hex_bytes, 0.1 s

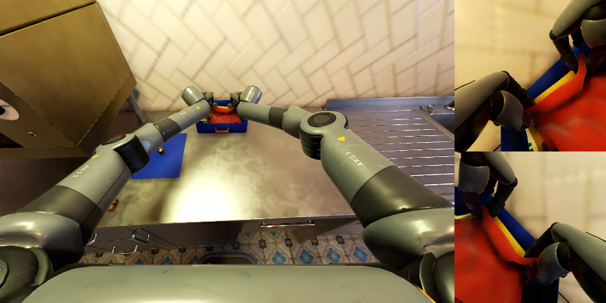R 38 506 705, -8 96 25, -29 -26 92, 2, tips 16 36 124, 24 54 126, 6 55 124, -14 43 56. L -92 502 704, 6 96 27, -19 28 -94, 0, tips 16 -36 124, 24 -53 125, 6 -52 124, -14 -43 57. Base. Head 0 52. Camera 1466, 0 78 62, 100 0 0

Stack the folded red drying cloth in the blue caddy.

8008008007807B77DEFFF7ED75984780D88E82880086D8257FE7F782A800800800800800800FFF7E68B085080D76D83580078482F7FF80D826800800800800800
